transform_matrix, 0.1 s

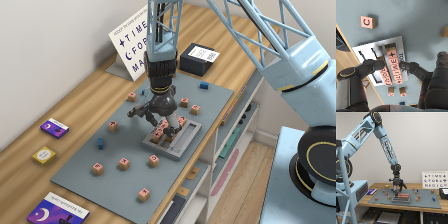R 547 -268 67, 1 -3 -100, 91 -41 2, 33, tips 0 -30 158, 30 118 162, 0 27 160, -30 120 161. Base. Camera 199 599 996, 26 -69 -67, -94 -35 0
matrix: 0.409 0.913 0.014 0.547 0.912 -0.408 -0.026 -0.268 -0.019 0.023 -1.000 0.067; gripper: 0.033; thumb: 0.000 -0.030 0.158; index: 0.030 0.118 0.162; middle: 0.000 0.027 0.160; ring: -0.030 0.120 0.161
base: 0.000 0.000 0.000

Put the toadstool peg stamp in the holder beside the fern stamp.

matrix: 0.725 0.688 0.012 0.600 0.688 -0.725 -0.028 -0.265 -0.011 0.028 -1.000 0.068; gripper: 0.036; thumb: 0.000 -0.031 0.158; index: 0.030 0.123 0.158; middle: 0.000 0.028 0.160; ring: -0.030 0.124 0.158
